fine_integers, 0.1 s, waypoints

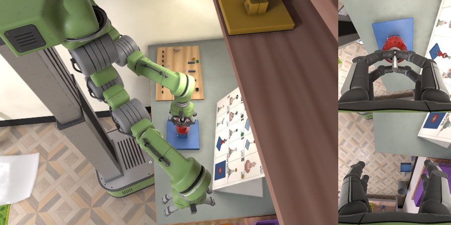R 192 -622 263, 0 0 -100, 98 -18 0, 126, tips 18 -74 147, 18 74 147, -18 74 147, -18 -74 147. L 320 -286 149, 0 0 -100, 85 -53 0, 0, tips 19 8 131, 18 -8 132, -18 -6 130, -18 6 130. Base. Camera 110 -768 1062, 16 51 -85, 92 -38 -5
19182,-62220,26251,-24147,-20037,26,12610,1842,-7384,14667,1842,7367,14673,-1842,7367,14672,-1842,-7367,14673,31967,-28641,14912,27465,15241,7,26,1863,810,13123,1842,-817,13182,-1842,-637,13016,-1842,640,13004,0,0,0

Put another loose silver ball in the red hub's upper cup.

19104,-62215,26252,-24137,-20063,86,12610,1842,-7381,14669,1842,7362,14674,-1843,7362,14674,-1842,-7362,14674,31973,-28843,14806,27448,15230,12,0,1863,910,13123,1842,-917,13182,-1842,-737,13016,-1842,739,13004,-49,-9,-2
